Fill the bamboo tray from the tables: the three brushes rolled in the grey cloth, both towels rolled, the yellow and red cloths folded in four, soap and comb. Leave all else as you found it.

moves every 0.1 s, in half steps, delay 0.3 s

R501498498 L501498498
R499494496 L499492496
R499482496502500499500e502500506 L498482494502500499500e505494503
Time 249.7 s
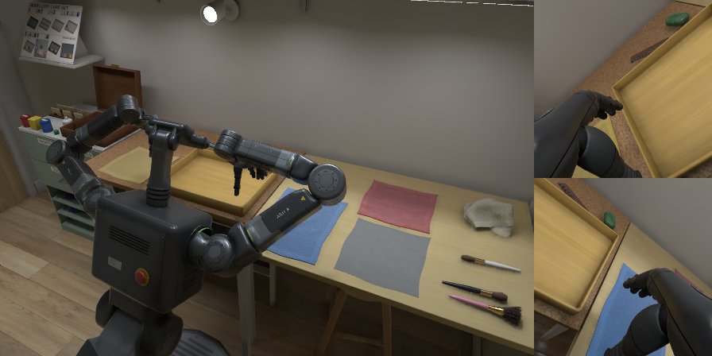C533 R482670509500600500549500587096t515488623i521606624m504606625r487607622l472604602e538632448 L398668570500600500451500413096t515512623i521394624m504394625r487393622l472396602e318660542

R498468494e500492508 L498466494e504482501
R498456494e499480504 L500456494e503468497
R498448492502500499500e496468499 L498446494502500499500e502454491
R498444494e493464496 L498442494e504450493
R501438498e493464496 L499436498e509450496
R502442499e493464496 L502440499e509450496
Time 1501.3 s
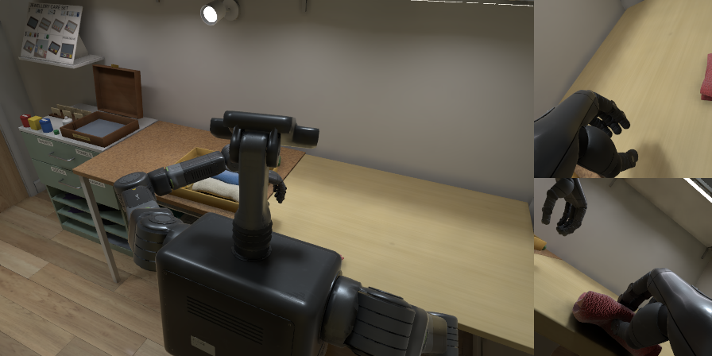C533 R535702450526562574525422557008t515536624i521559626m504558626r487553623l473553609e593687378 L504685504510599498408509462030t515475625i521431626m504431626r488430622l473428610e406648466

R508468516497500503500e505480519 L488492503
R506468517497502503500 L488492503
R507468519495502503500 L488494501
R507466519 L488492501
R508466516496500501500 L490492501
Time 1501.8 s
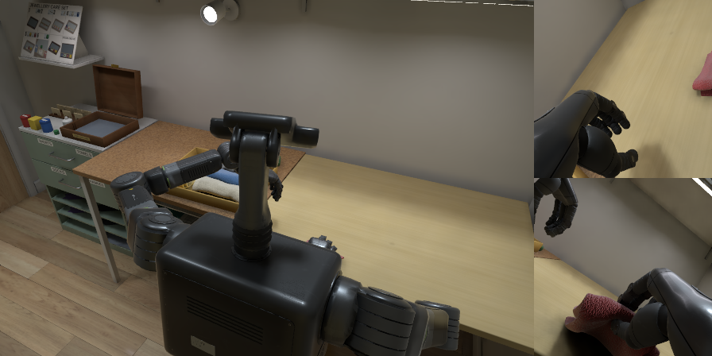C533 R537694456525566571527425560008t515536624i521559626m504558626r487553622l473553609e594683383 L501684505510599498408509462030t515475625i521431626m504431626r488430622l473428610e404647465

R508468516496500501500 L490492503
R507468519496500501500 L488492501
R507472527497502503500e499480521 L486492502
R509474535495502503500e500478523 L486492502
R510476539495502503500e498480523 L488492501
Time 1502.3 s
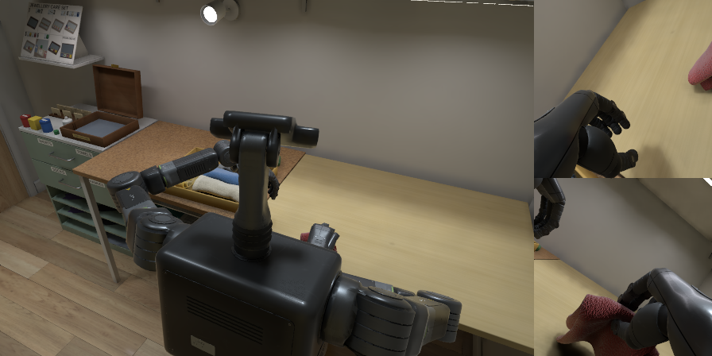C533 R539687460525569568528427563008t515536624i521559626m504558626r487553622l473553609e595680385 L498683506510599498408509462030t515475625i521431626m504431626r488430622l473428610e403647464

R510476539495502503500e497482521 L488492501
R510476539 L487490499
R508476539496500501500 L486490502
R508478539494500502500 L485490500
R510478539495502503500 L486490502
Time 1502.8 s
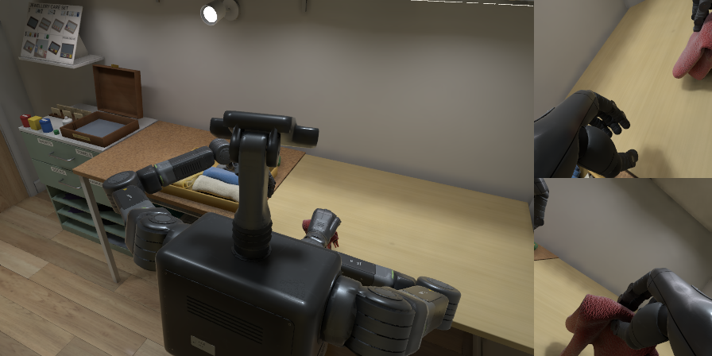C533 R541681470524572565531431566008t515536624i521559626m504558626r487553622l473553609e594675391 L495681507510599498408509462030t515475625i521431626m504431626r488430622l473428610e400646462

R510476539495502503500 L488490501
R510478539e494478524 L488490501
R508476539496502501500 L486490502e491490496
R508478539495502503500 L486490502
R508474539495502503500 L486490502
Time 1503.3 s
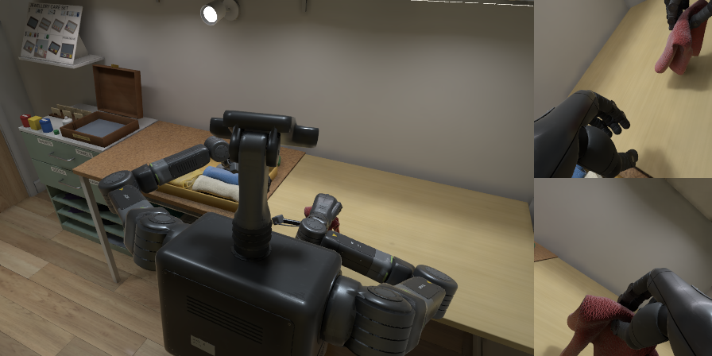C533 R543677479523576561533435568008t515536624i521559626m504558626r487553622l473553609e593672395 L491679508510599498408509462030t515475625i521431626m504431626r488430622l473428610e398645462

R510478537 L487492499
R506484523498500501500
hold
hold
hold
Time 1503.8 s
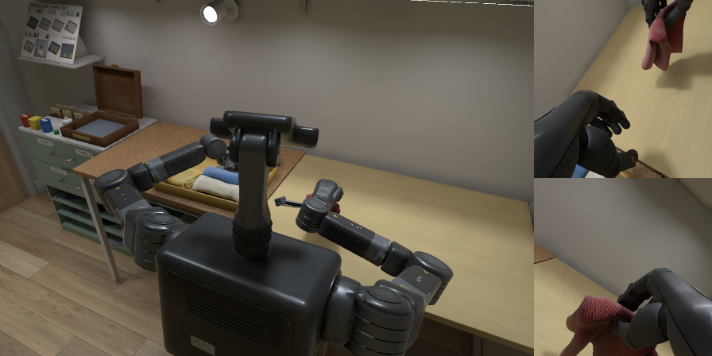C533 R545672489523578558535438570008t515536624i521559626m504558626r487553622l473553609e591667401 L488678509510599498408509462030t515475625i521431626m504431626r488430622l473428610e396643460

hold
hold
hold
hold
hold
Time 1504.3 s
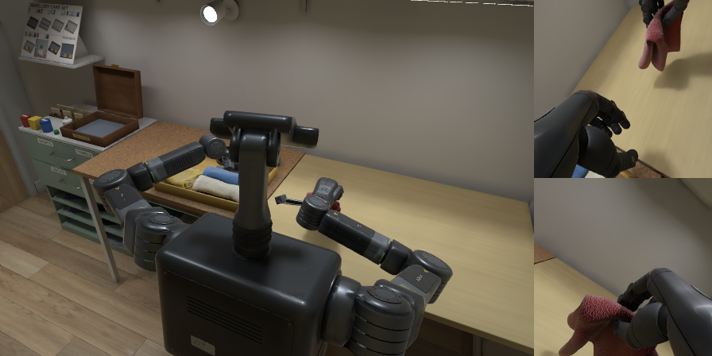C533 R545672490523579558535438571008t515535624i521559626m504558626r487553622l473553609e591666401 L488678509510599498408509462030t515475625i521431626m504431626r488430622l473428610e396643460

hold
R501498498
hold
hold
hold
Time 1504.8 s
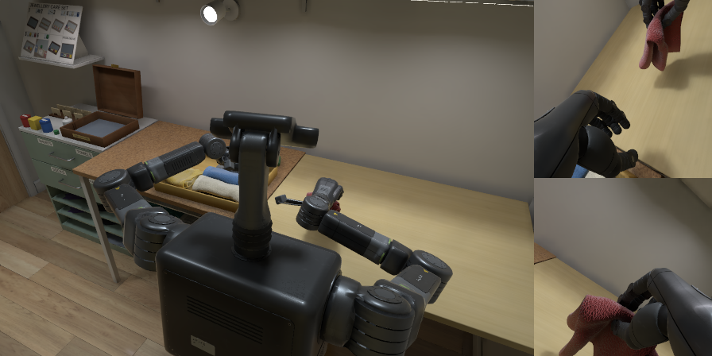C533 R545672490523579558535438571008t515535624i521559626m504558626r487553622l473553609e591666401 L488678509510599498408509462030t515475625i521431626m504431626r488430622l473428610e396643460

hold
hold
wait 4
R504490501
R505480505499500502500
R506474509
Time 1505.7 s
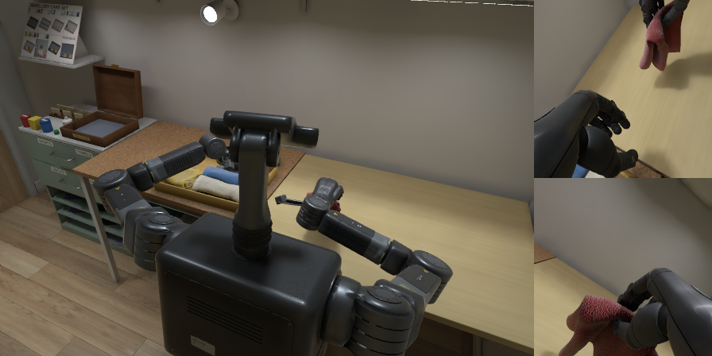C533 R545672490523579558535438571008t515535624i521559626m504558626r487553622l473553609e591666401 L488678509510599498408509462030t515475625i521431626m504431626r488430622l473428610e396643460

R506474509498500501500
R506476509498500501500
R506474509498500501500
R506474509499500502500e501478510
R506476509498500501500
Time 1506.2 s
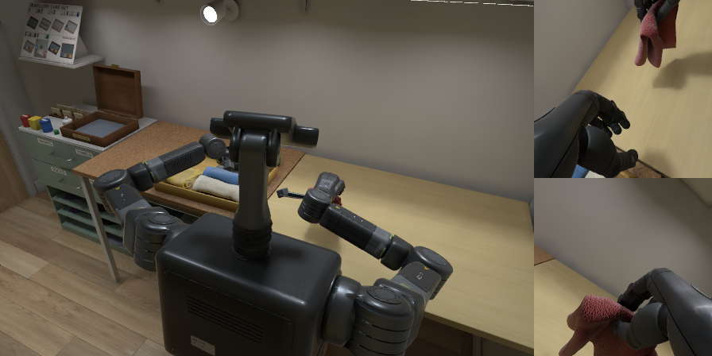C533 R546668492522580556535440572008t515535624i521559626m504558626r487553622l473553609e591664402 L488678509510599498408509462030t515475625i521431626m504431626r488430622l473428610e396643460

R505484505
hold
R499496498
hold
hold
